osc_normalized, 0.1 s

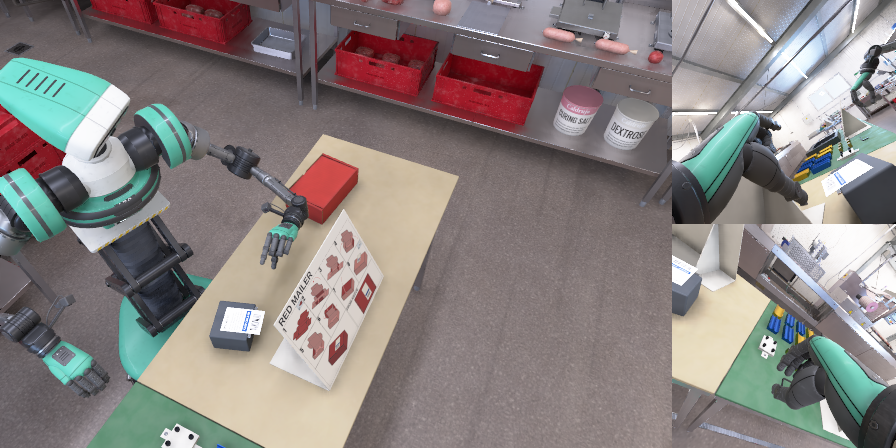R 478 -321 963, 20 5 -98, 94 26 21, 21, tips 15 29 125, 21 65 126, 4 65 125, -13 65 122, -27 67 109. L 531 188 997, 40 -77 -50, -23 44 -87, 72, tips 15 12 123, 15 -105 124, 6 -44 76, -10 -40 71, -21 -38 61. Base. Camera 1218 -252 2119, -45 46 -77, 71 70 1

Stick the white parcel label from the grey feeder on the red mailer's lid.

[0.000, 0.000, 0.000, 0.000, 0.000, 0.000, 0.57, 0.000, 0.000, 0.000, 0.000, 0.000, 0.000, 0.000, 0.000, 0.000, 0.000, 0.000, 0.000, 0.000, 0.000, 0.000, 0.015, -0.023, -0.101, 0.000, 0.000, 0.000, -0.22, 0.000, -0.024, 0.001, 0.000, 0.026, 0.001, 0.000, 0.000, 0.000, 0.000, 0.000, 0.000, 0.000, 0.000, 0.000, 0.000, 0.000, 0.000]
